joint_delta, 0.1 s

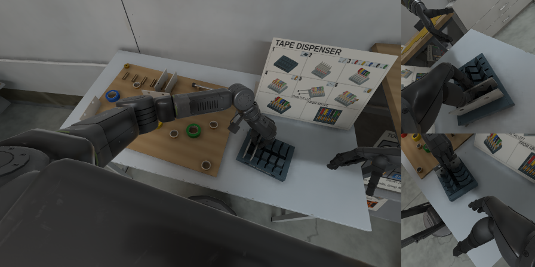R joints 48 70 -64 85 112 -79 -10, 333 -358 139, -71 27 -65, 68 53 -51, 96, tips 15 -12 123, 21 106 124, 4 106 125, -13 107 122, -28 104 102. L joints 50 12 -71 76 82 -58 -48, 401 -95 65, -5 -8 -100, 12 99 -8, 1, tips 15 -37 124, 24 -52 126, 7 -53 125, -10 -43 56, -22 -42 51. Torso joints 350. Base. Head 19 61. Camera 58 18 674, 45 16 -88, 32 -95 -1

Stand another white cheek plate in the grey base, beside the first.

Rt500500500i500500500m500500500r500500500l500500500 L499499499499499500500503t500501500i500497500m500497499r500500500l500500500 B500500500
